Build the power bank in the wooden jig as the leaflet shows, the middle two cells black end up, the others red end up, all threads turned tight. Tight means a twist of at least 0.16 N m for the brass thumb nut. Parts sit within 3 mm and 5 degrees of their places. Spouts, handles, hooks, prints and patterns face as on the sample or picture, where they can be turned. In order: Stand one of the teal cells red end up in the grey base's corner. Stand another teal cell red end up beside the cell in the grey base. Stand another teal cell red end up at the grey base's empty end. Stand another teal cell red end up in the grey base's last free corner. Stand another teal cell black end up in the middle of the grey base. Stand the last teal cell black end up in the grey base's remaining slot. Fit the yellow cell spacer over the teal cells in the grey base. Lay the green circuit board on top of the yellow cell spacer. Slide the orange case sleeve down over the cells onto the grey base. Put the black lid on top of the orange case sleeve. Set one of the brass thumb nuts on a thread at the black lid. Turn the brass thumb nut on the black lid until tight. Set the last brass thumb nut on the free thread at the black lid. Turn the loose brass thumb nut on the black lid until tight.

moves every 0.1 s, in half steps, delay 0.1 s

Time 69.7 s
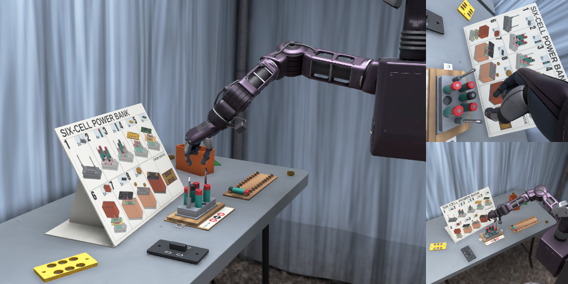C514 R493590572494597522405501468013t513521605i513557605m505537563r492534555l483533550e562522618

R536526561484462487500
R535534559484462487500t500505500i500496500
R535538559484462487500t500505500i500496500
R535540559484460487500t500505500i500496500
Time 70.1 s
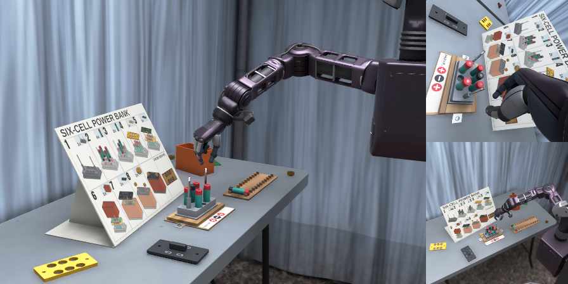C514 R499594582498599512415505448007t513526605i513554605m505537563r492534555l483533550e569525628

R535542559484460487500t500505500i500495500
R535542559484460487500t500502499i500498499
R535542559484460487500t500507498i501493498m500500499r499500499l500500499
R535544559482460487500t500503499i501497499r499500500l499500500
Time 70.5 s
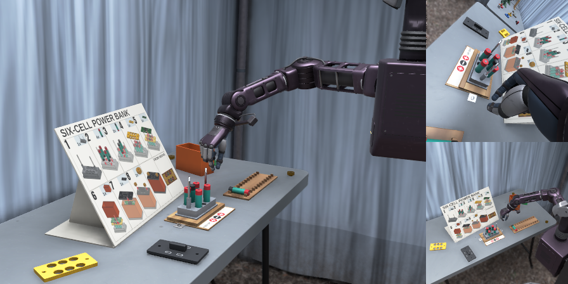C514 R507602595506600501433505426000t513531604i513548605m505537563r492534555l483533550e577540637

R536546561482460487500t500507498i501493498m500500498r500500499l500500499
R530546551486466490500t501510496i502490496m500500497r500500498l500500498
R520542531492476495500t501511496i502490496
R511534511t500502499i500498499m500500497r500500498l501501498
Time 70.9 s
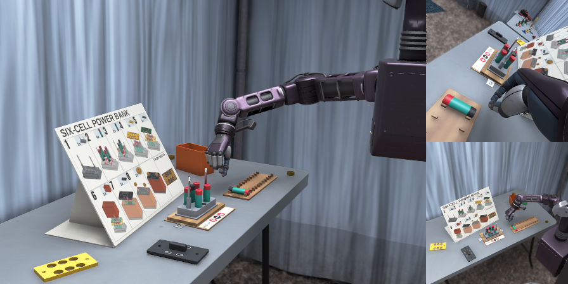C514 R513611606515599492452500412000t513536603i515544604m506537560r492534553l482533548e578551636

R505518502t500499500i499501500m500500497r500500498l501501498
Rr500500498
Rr500501498l500500498
Rt500503499i500497499r500501499l500500499
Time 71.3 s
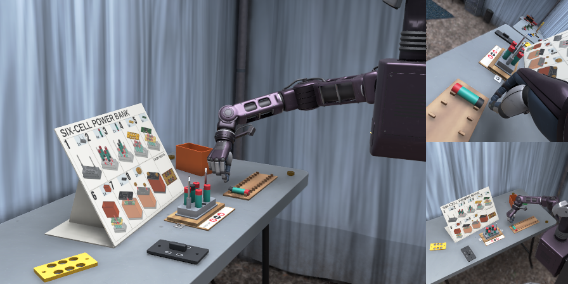C514 R514615607515598492455500411000t513534603i514545604m506537557r492534551l482534546e578552635

R499502498t501508497i501492497r500501499
R501514497t501507498i501494498m500500498r500501498l500501499e494500496
R503526497t500501500i500500501
R509524495t500500501
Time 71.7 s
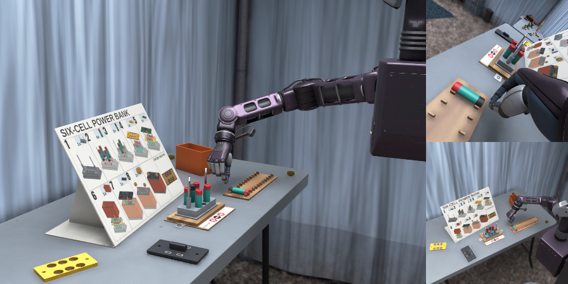C514 R514617607515599492455500411000t513535603i514544604m506537555r492535549l482534545e577553634

R515516490m500500501r500500501l500500501
R519506488t500497501i499502501m500500507r500498507l501498506
R521502488t500491501i499508501
Rt500486500i499514500l500499504
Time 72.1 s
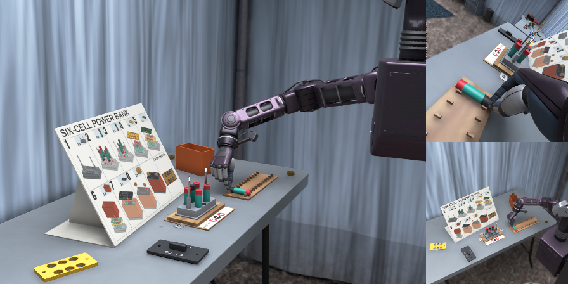C514 R517619605515599492455500411000t512531604i513547606m506537560r492533554l483533549e579553636

Rt500488500
hold
hold
hold
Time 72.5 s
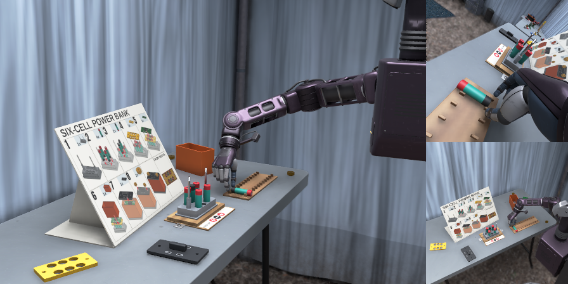C514 R517619605515599492455500411015t512520604i513559605m506537562r492533556l482533550e580553636

hold
R507502495
R512506491
R517510489
R516510492
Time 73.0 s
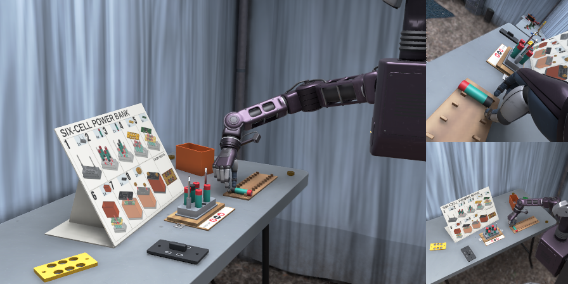C514 R518620604515599492455500411016t512519604i513559605m506537562r492533556l482533550e581554637

R511506494
R505502496
hold
Rt500505500i500496500
